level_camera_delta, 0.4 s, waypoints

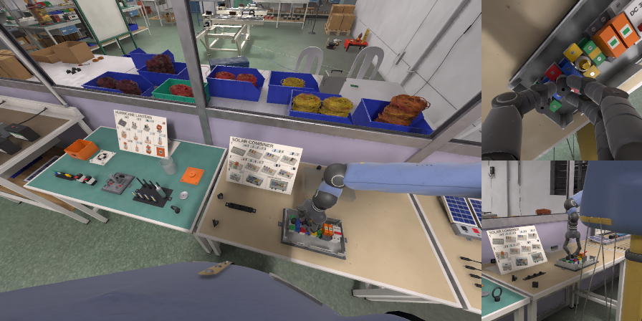R 322 817 283, 0 100 -1, 46 -1 -89, 14, tips 0 -20 176, 15 17 177, -15 17 178. Base. Camera 906, 0 77 64, 100 1 0

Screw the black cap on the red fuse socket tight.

R501501499500587499486t500510496i500493497m500491497 B500500500
